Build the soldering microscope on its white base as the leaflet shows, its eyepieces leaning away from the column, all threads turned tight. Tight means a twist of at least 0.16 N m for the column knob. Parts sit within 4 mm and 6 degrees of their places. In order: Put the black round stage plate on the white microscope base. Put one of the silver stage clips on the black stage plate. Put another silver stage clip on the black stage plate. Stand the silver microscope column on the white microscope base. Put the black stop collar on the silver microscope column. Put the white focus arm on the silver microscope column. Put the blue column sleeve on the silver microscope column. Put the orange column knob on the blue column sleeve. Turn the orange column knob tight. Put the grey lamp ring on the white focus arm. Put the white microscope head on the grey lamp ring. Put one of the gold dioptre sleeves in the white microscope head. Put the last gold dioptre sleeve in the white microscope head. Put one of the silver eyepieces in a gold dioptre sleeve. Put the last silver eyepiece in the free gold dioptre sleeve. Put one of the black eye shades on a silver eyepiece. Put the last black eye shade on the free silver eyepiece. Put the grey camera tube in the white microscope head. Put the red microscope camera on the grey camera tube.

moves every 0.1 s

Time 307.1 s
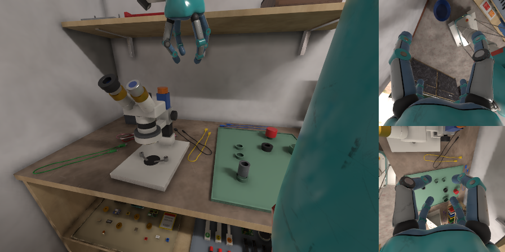C525 R501500349510592539586472543055t500466623i534500624m500534623r466500623e566445345 L393470212504600497536501593126t500573623i573500623m500427623r427500623e392449149 E447524

R560507520492500501500
R560512520492500501500
R558518520492500501500
R555525520493499502500e549525467
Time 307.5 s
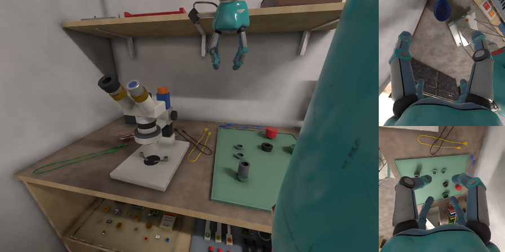C525 R527506358508596528586479547055t500466623i534500624m500534623r466500623e595456334 L393470212504600498536501593126t500573623i573500623m500427623r427500623e392449149 E447524

R551531518494499502500e540523468
R547537517494499501500
R543543516494500501500
R539547514495500501500
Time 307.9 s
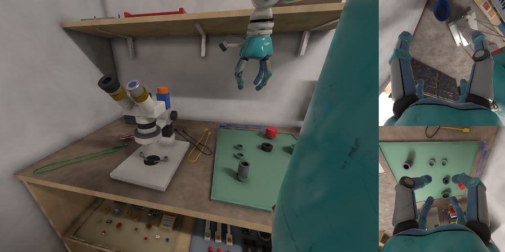C525 R548522365505598518586486549055t500466623i534500624m500534623r466500623e609463322 L393469212504600498536501593126t500573623i573500623m500427623r427500623e392449149 E447524

R537550513495500501500e510506488
R534551512495499501500
R533552512495499502500e495492505
R533553512495500502500e485482515
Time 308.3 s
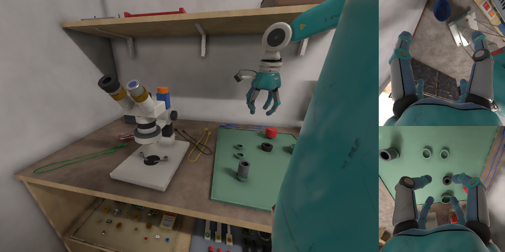C525 R563545370503599510586492551055t500466623i534500624m500534623r466500623e610463320 L393469212504600498536501593126t500573623i573500623m500427623r427500623e392449149 E447524

R533552512495500501500e476483525
R531551511495500501500e471493531
R528547511496500502500e470502532
R525540509497500502500
